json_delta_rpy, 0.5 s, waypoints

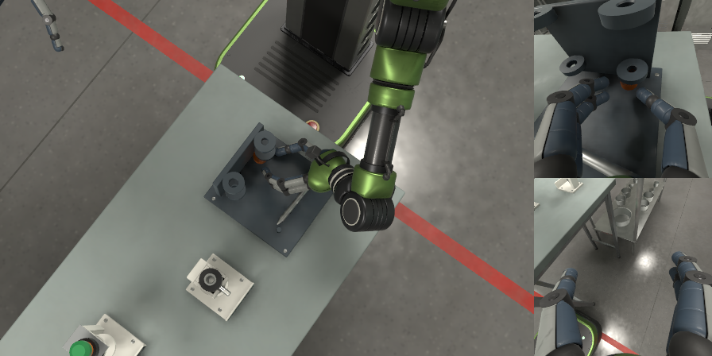R 547 -338 141, 70 36 -61, 47 -88 2, 126, tips 0 -75 146, 12 74 147, -12 74 147. L 433 193 34, 30 -83 -47, -95 -22 -23, 37, tips 0 28 145, 12 -27 146, -12 -26 147. Base. Camera 690 358 1309, -17 -12 -98, -59 81 0

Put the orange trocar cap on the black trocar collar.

{"right": {"position": {"x": 0.0, "y": -0.1, "z": -0.1}, "rotation": {"roll": 0.0, "pitch": -0.1, "yaw": 0.0}}, "left": {"position": {"x": 0.5, "y": -27.5, "z": -6.2}, "rotation": {"roll": 0.0, "pitch": 0.1, "yaw": -5.4}, "thumb": {"thumb_x": 0.0, "thumb_y": -0.3, "thumb_z": -0.2}, "index": {"index_x": 0.0, "index_y": -0.2, "index_z": 0.0}, "middle": {"middle_x": 0.0, "middle_y": 0.1, "middle_z": -0.1}}, "base": {"forward": 0.1, "left": -0.1, "turn_left": 0.0}}
